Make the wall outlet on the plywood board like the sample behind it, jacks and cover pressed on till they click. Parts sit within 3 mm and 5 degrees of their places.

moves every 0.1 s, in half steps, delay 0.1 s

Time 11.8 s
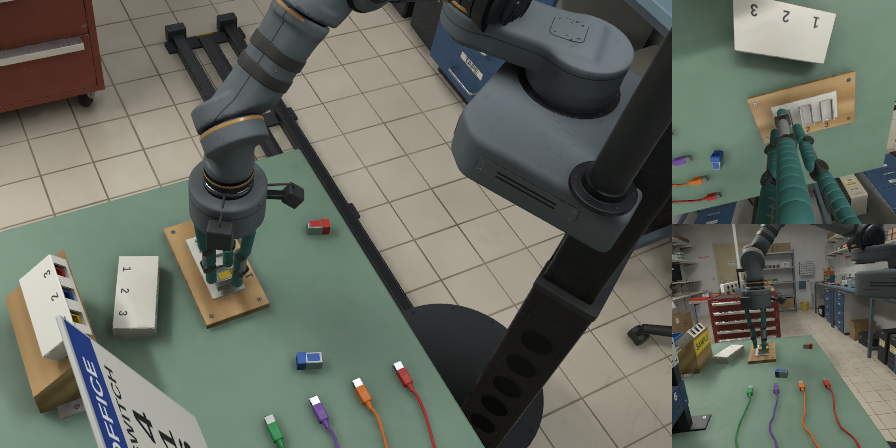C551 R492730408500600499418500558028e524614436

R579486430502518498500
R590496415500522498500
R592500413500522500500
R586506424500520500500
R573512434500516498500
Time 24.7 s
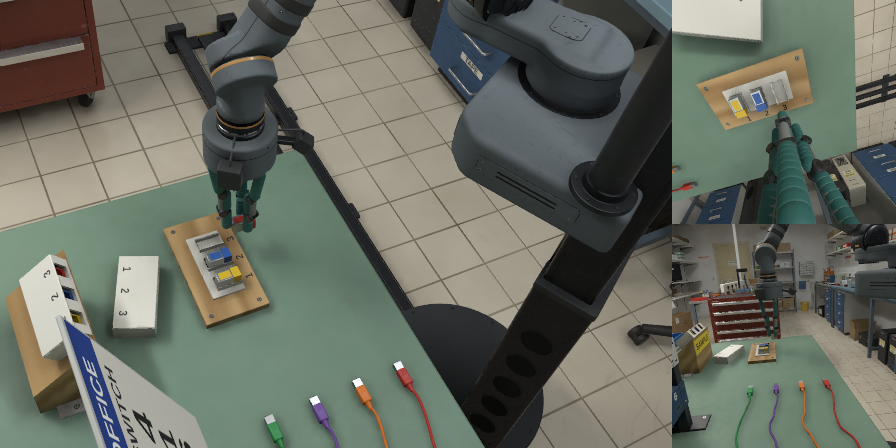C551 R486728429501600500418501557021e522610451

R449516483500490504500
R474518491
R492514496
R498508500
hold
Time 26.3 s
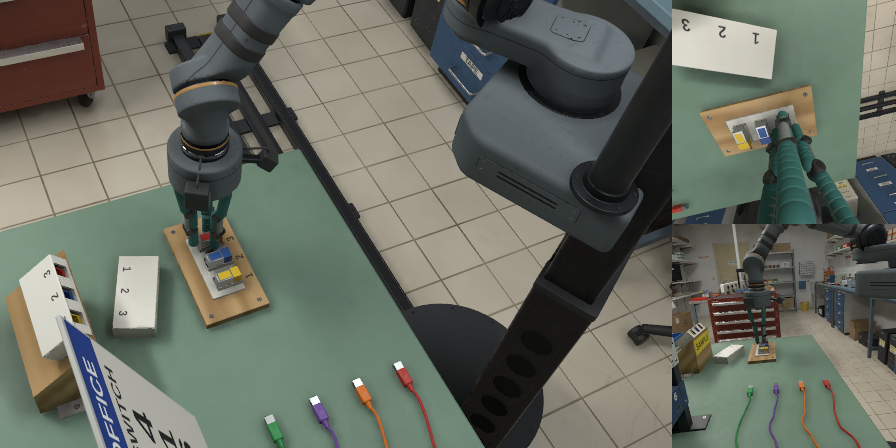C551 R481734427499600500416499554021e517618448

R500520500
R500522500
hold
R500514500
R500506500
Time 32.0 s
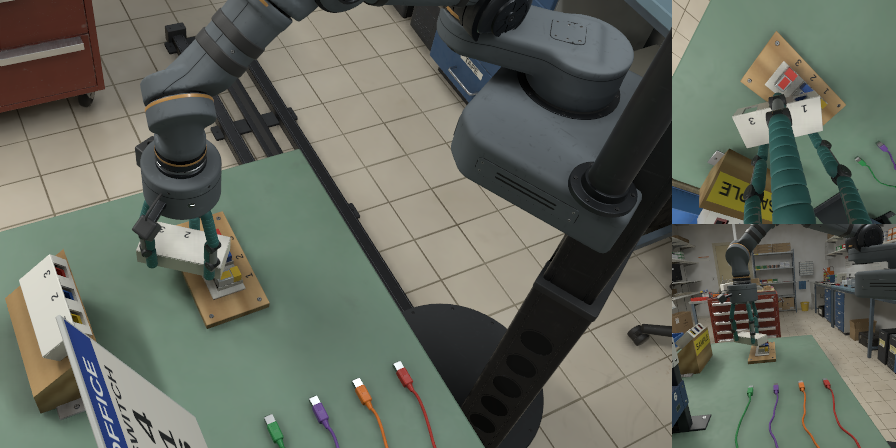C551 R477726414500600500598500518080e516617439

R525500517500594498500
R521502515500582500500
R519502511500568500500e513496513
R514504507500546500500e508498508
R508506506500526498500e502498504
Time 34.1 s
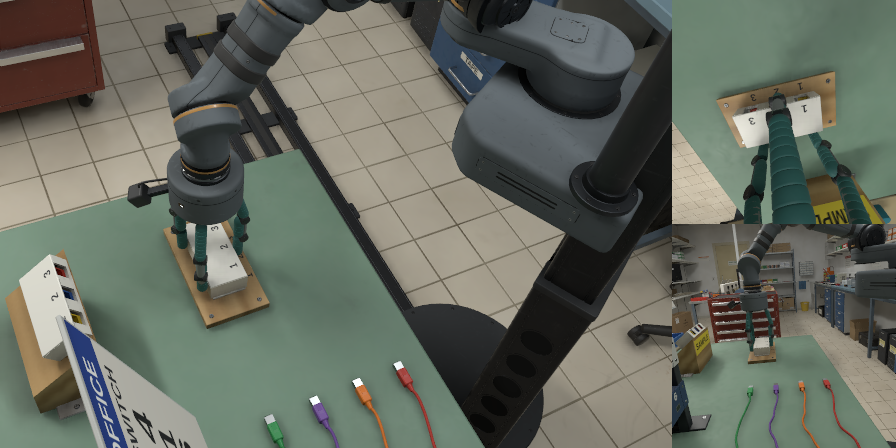C551 R483735418501600499584499446080e517620442

hold
R500516500
R500522500
R500524500
R500522500
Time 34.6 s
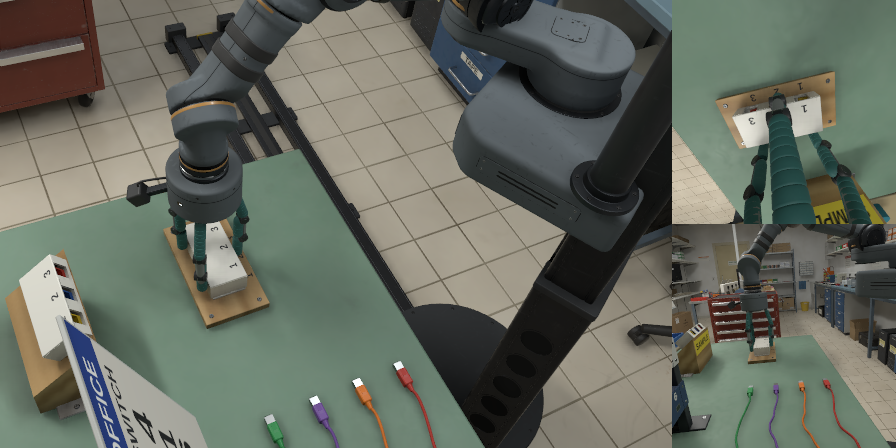C551 R483735418502600498584498446080e516620442

R500514500
R500506500
R500500500
R500496500
R500494500
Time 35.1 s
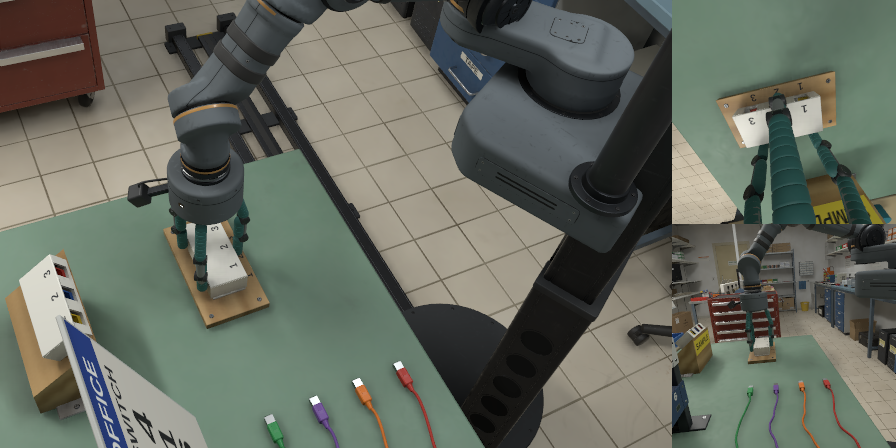C551 R483735418500600500584500446080e518619441

hold
hold
hold
R500496500
R500494500
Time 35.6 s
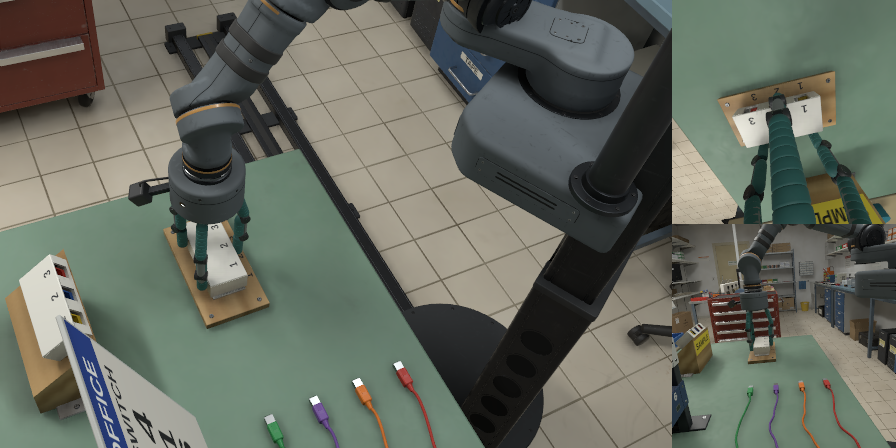C551 R483734418500600500584500446080e518618442

hold
R500498500
hold
hold
R500490500
R500478500
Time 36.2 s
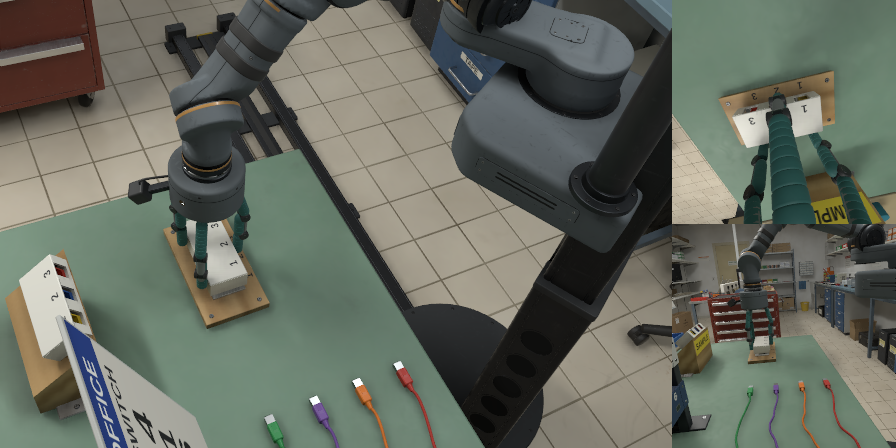C551 R483732418500600500584500446080e518617442

R500474500
R500476500
R500486500
R500494500
hold
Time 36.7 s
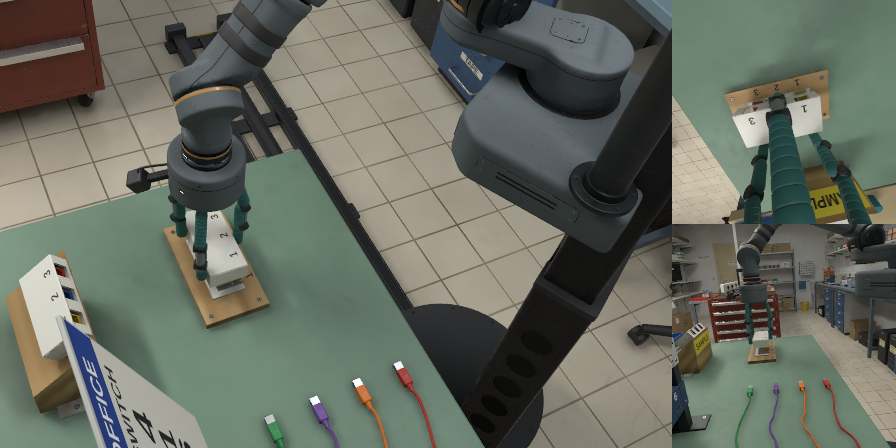C551 R482727418500600500584500446080e519614443

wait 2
R502500500502500498500
R504502498
R502504498
R500506500502500500500
R500516500
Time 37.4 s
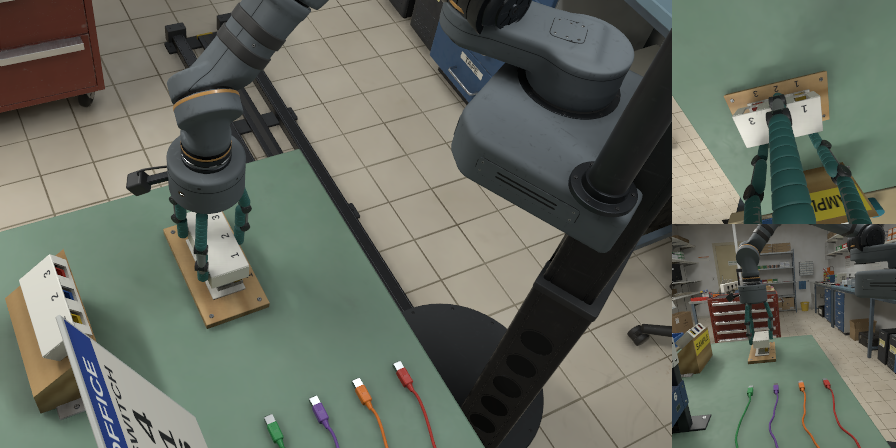C551 R483728418501600501584500446080e519615442

R500524500500500500500
R498526500
R498524500
R498520498
R500518500
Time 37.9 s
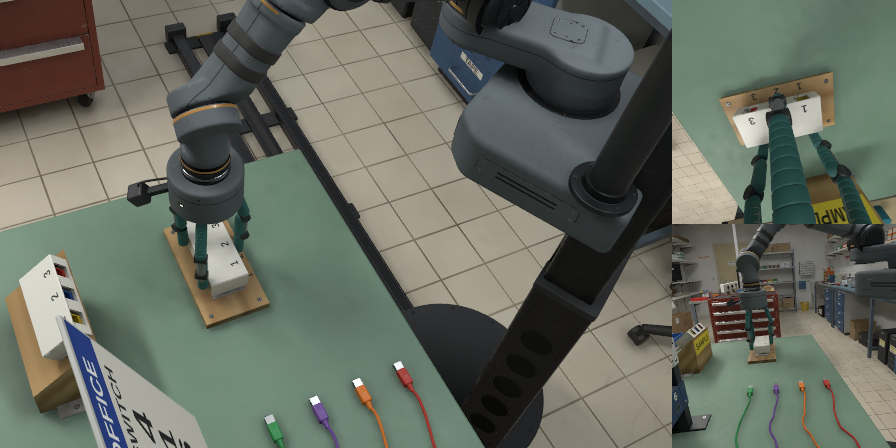C551 R483734417501600502584500446080e517619440

R500510500
hold
hold
R500500502
R500494502
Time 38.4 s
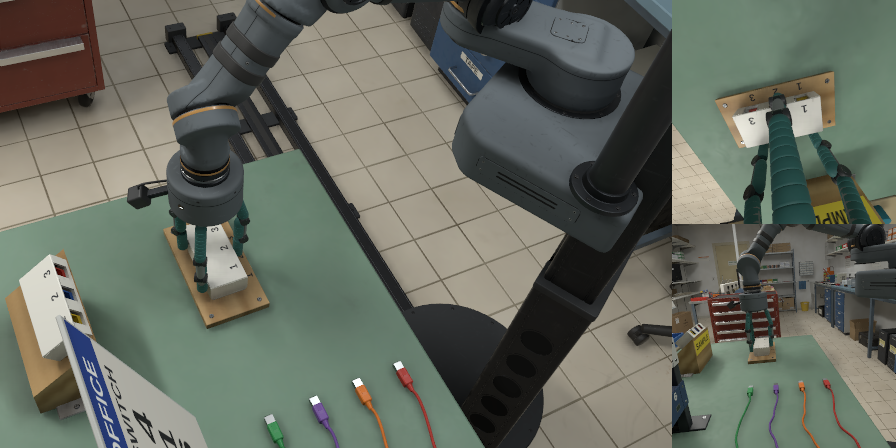C551 R483735417501600500584499446080e517620441

R500492500
R500492500
hold
hold
hold
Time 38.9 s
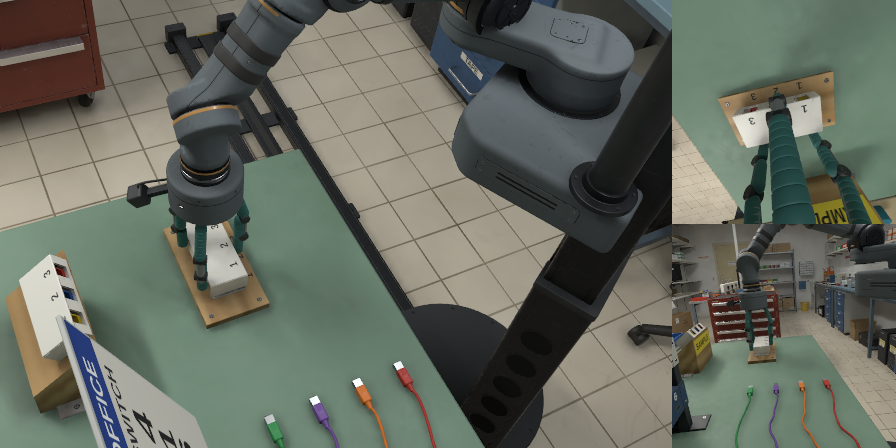C551 R483733417501600501584500446080e517619441

R504500496
R506502494
hold
R500506498
R500510500
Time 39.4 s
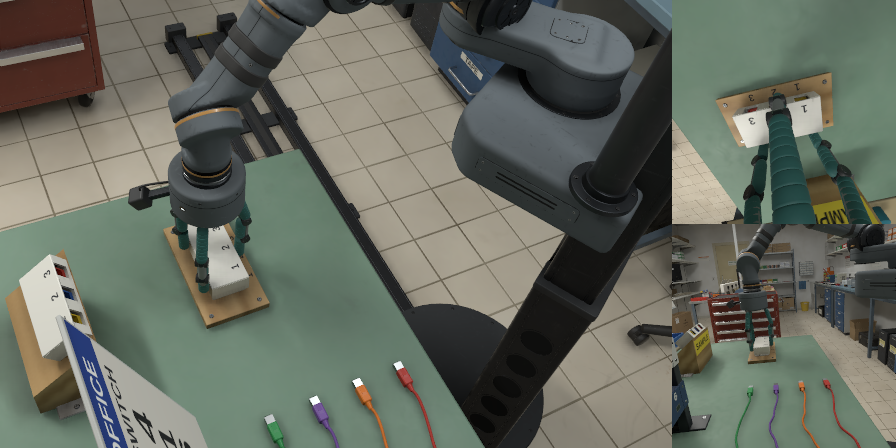C551 R483734417501600501584500446080e518619440

R500512500
R500508500
hold
hold
R500516500
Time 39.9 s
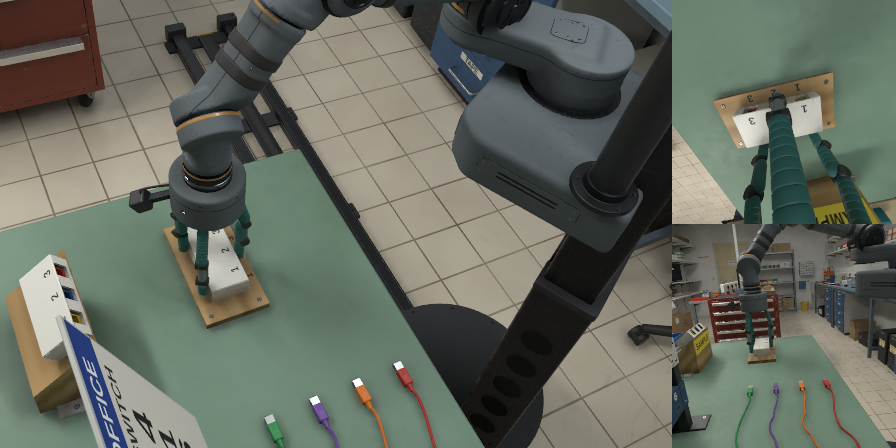C551 R483735416500600501584500446080e517620440

R500526500
R500530500
hold
R500518500
R500508500
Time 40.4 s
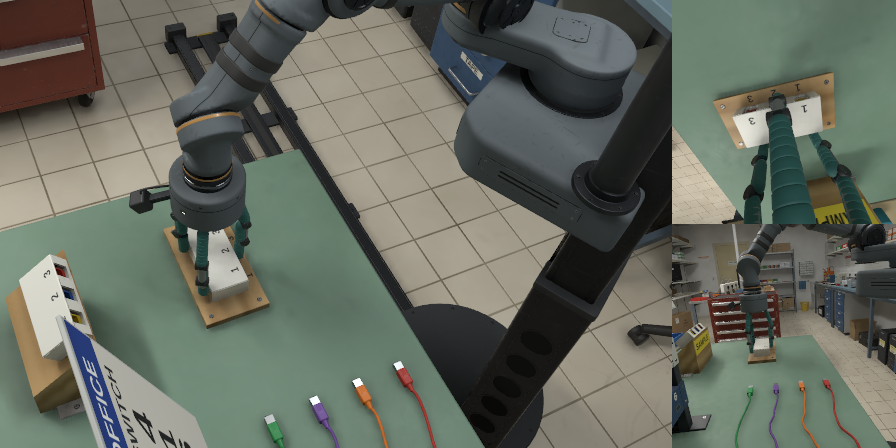C551 R483736416500600501584500446080e517620439

R500502500
R500496500
R500494500
hold
hold
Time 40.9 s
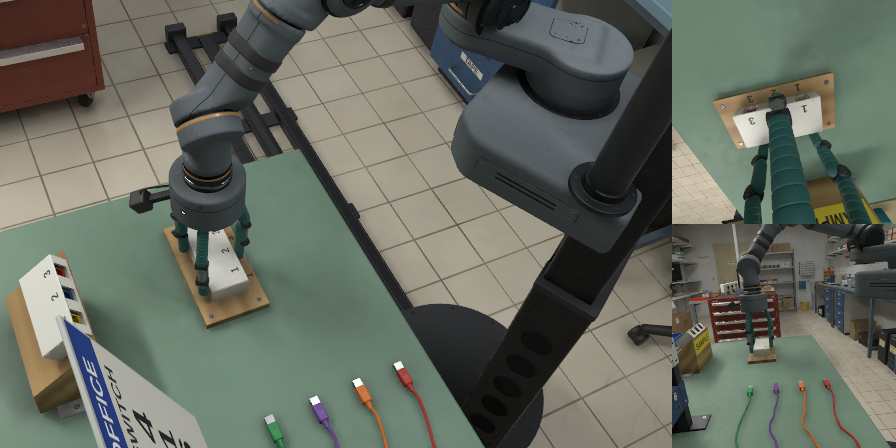C551 R483736416500600501584500446080e518620440

R500494500502500498515
hold
hold
hold
hold
hold
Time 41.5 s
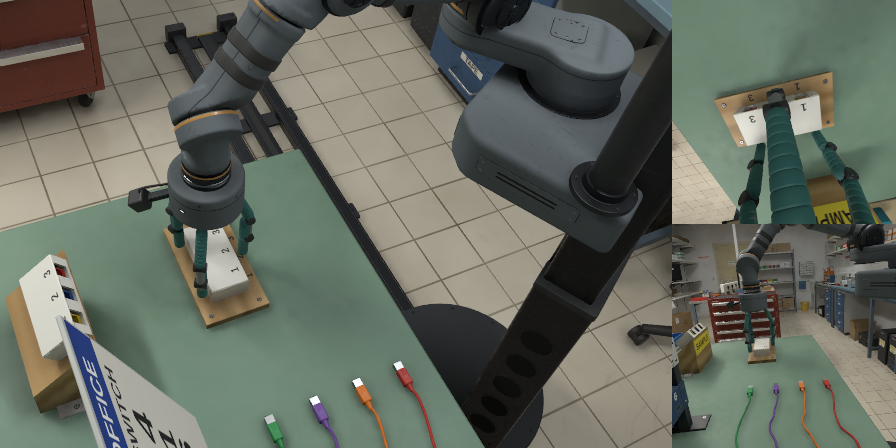C551 R483735416501600502584500446095e517620439

R502492500
R502474500498500500500
R500448498492500498500
R500422498482500497500
R502410498470500496532
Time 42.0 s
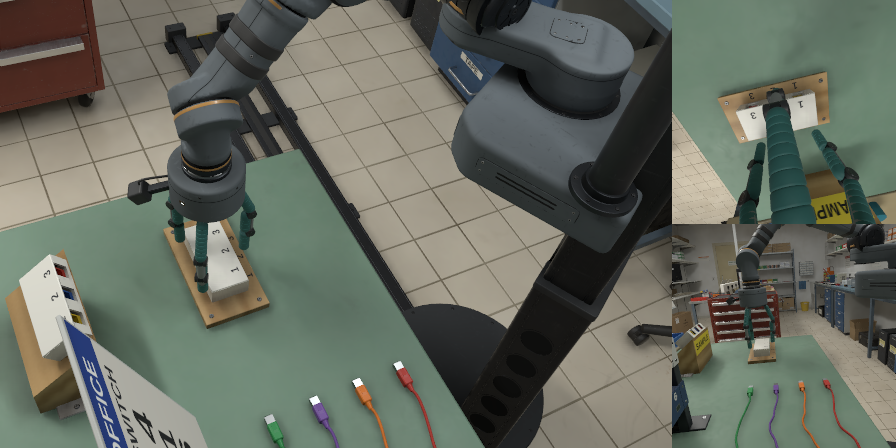C551 R483727416501600498584498446095e520612444

R502414498456500494500
R502420496448500493500
R500420494446500493500
R500420492446500493500
R500420492446500493500
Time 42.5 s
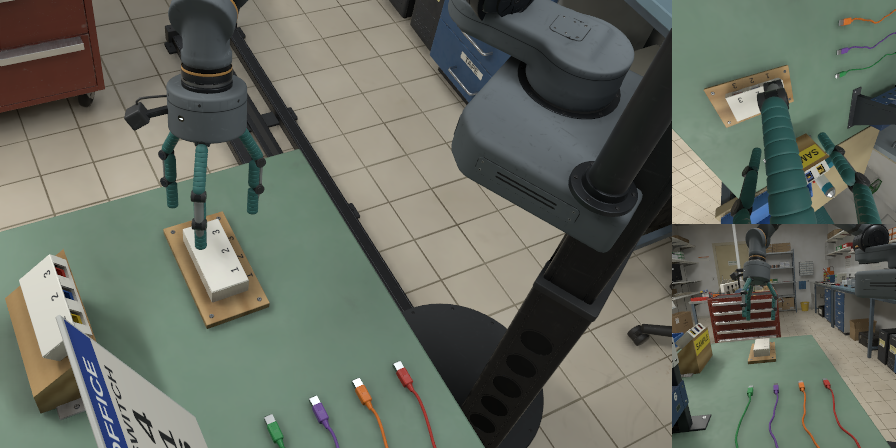C551 R484704415506590457583472452123e524603467

R500426494448500495500
R500436496454500496500
R500452496466500496500
R498468498478500497500
R498484498486500499500
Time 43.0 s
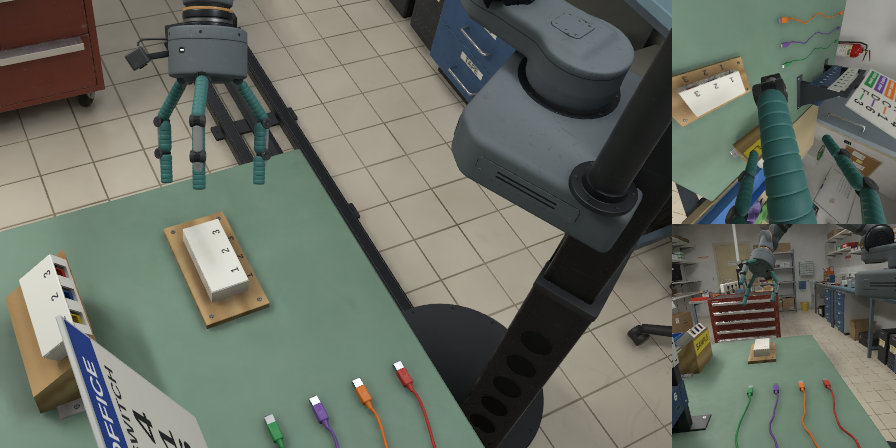C551 R484687413508567427582453466127e525604480

R500494500494500498500
hold
hold
hold
hold
